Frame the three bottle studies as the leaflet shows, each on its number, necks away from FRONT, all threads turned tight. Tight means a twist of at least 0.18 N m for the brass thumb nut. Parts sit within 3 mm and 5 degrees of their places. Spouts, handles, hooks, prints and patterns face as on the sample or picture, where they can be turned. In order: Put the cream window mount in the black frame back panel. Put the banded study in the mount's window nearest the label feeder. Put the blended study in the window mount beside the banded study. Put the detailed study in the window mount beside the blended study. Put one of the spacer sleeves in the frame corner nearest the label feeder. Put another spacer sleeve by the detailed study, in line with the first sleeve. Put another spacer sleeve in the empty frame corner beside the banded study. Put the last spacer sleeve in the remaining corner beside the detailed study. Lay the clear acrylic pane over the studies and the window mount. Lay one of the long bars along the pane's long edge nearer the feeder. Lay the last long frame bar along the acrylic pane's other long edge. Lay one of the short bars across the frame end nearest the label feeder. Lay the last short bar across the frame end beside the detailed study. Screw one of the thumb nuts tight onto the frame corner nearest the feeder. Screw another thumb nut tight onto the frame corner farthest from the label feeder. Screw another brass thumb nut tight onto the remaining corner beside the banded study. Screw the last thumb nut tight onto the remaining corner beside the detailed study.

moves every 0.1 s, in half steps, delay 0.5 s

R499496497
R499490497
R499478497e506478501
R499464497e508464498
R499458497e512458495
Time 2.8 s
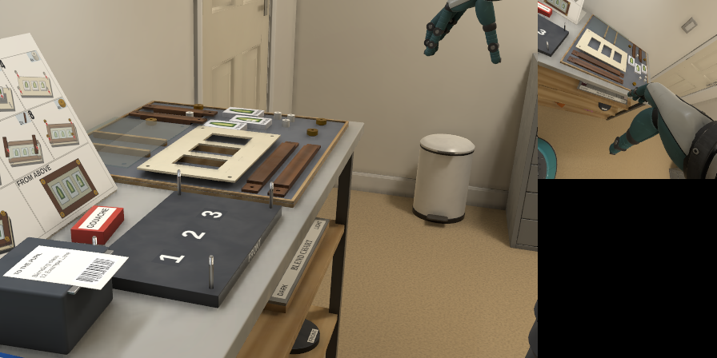C521 R587545538500600500416500554096t515488623i521606624m504606625r487607622l472604602e659552546

R500474496e512472495
hold
R499500497
hold
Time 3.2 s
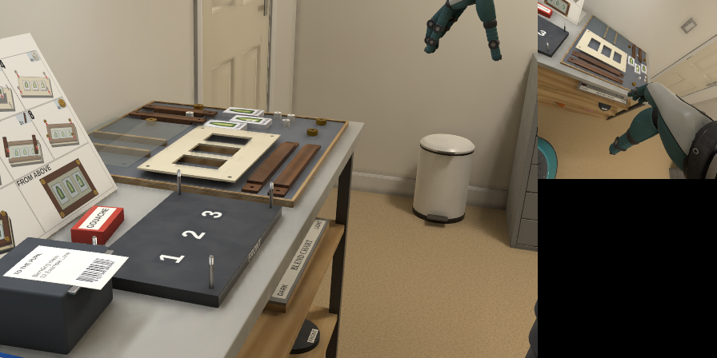C521 R587541538500600500416500554096t515488623i521606624m504606625r487607622l472604602e658548546

hold
hold
hold
hold
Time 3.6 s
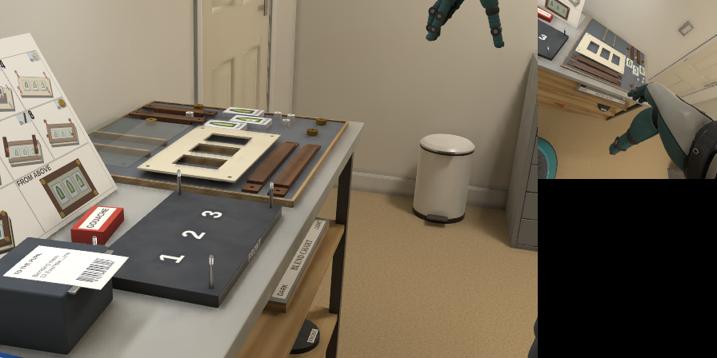C521 R587539538500600500416500554096t515488623i521606624m504606625r487607622l472604602e659545545

R499498495500498500500
R499500490497498501500
R496500486493496500500
R497502482491494499500
R496502479490492501500
R496506475487490502500
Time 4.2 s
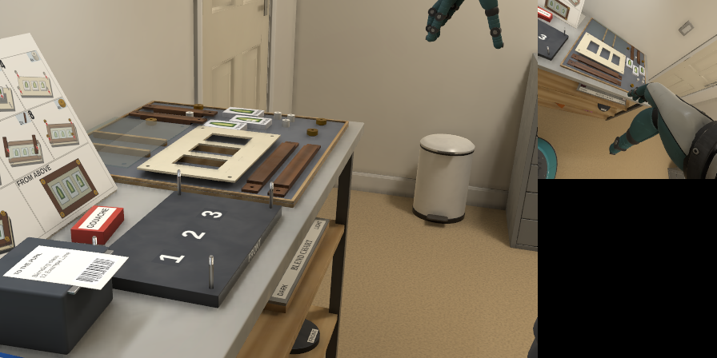C521 R587538538500600500416500554096t515488623i521606624m504606625r487607622l472604602e659545545

R497504473485490503500
R498504468481488501500
R498504464478488501500
R496504460476486502500
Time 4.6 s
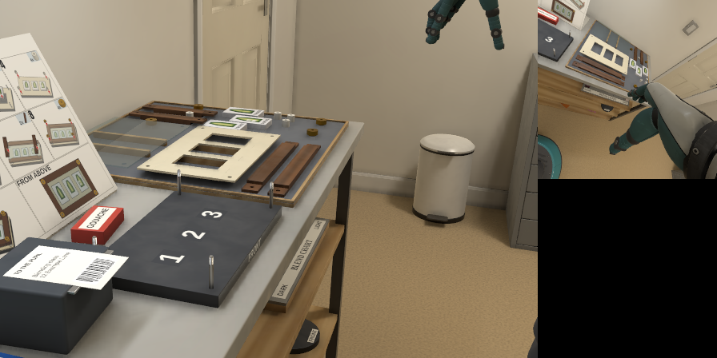C521 R586539535500600495414502552096t515488623i521606624m504606625r487607622l472604602e659546545

R497502459473486503500
R499498455469486505500
R501494452465488505500
R503490451463488504500
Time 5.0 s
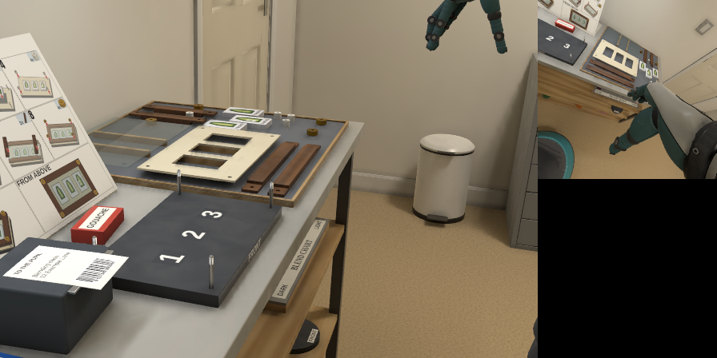C521 R586541530500599484411507544096t515488623i521606624m504606625r487607622l472604602e661547544

R503486451459486503500
R503480451456486504500
R504472454452488507500
R506466457450492506500
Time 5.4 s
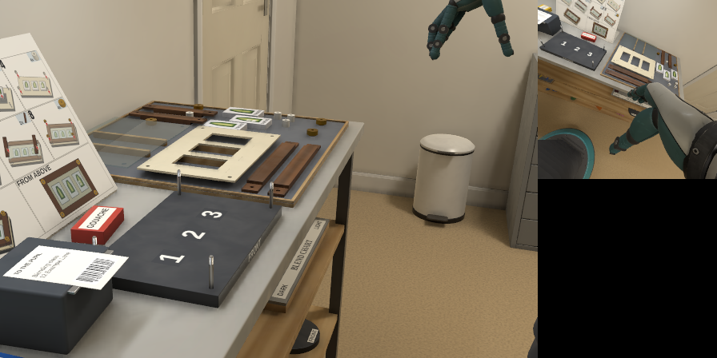C521 R586541521500594466407512534096t515488623i521606624m504606625r487607622l472604602e663548543

R508460463446492505500
R507452469442494503500
R506446478438496503500
R504440489435498504500
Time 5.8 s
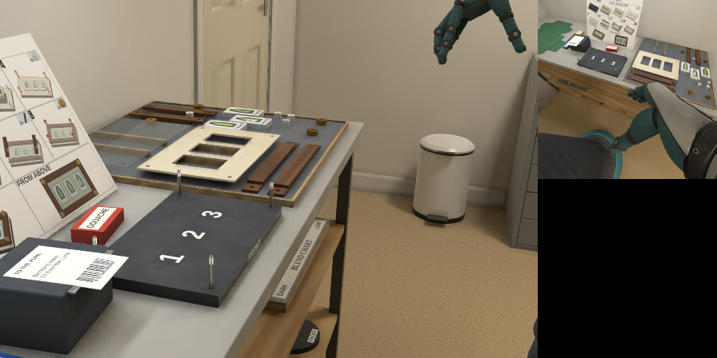C521 R587538511502581441404518521096t515488623i521606624m504606625r487607622l472604602e665550541

R501434498430502501500
R497424510419508496500
R489414519404512490500
R483410537388512481500
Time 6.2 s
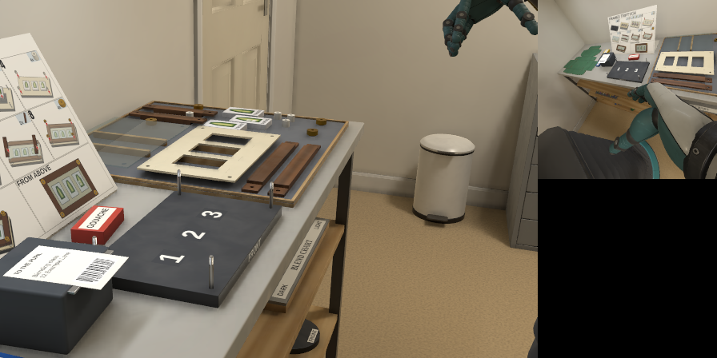C521 R588529503503554416402520509096t515488623i521606624m504606625r487607622l472604602e669552539

R480412558373510472500
R480430586366504468500
R482452610363500468500
R486472626371496475500
